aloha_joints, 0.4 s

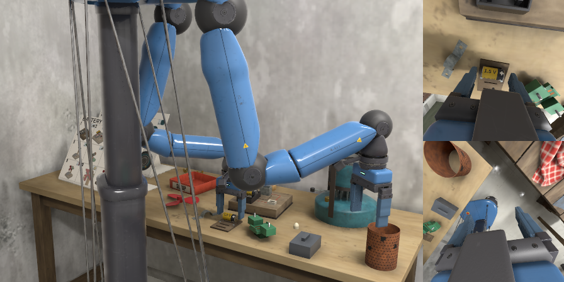R joints 12 5 110 0 -115 -12, 444 -293 210, 0 0 -100, 0 -100 0, 94. L joints 0 -24 106 0 -82 39, 273 217 37, 0 1 -100, 63 -78 -1, 72. Torso joints 845. Base. Camera -276 -1233 666, 30 92 -24, 95 -31 0
[0.000, -0.424, 1.849, -0.006, -1.429, 0.684, 0.77, 0.210, 0.088, 1.925, 0.000, -2.010, -0.210, 1.00, 0.845, 0.000, 0.000, 0.000]

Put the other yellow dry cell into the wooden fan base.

[0.000, -0.423, 1.847, -0.006, -1.428, 0.684, 0.42, 0.210, 0.087, 1.926, 0.000, -2.010, -0.210, 1.00, 0.845, 0.000, 0.000, 0.000]
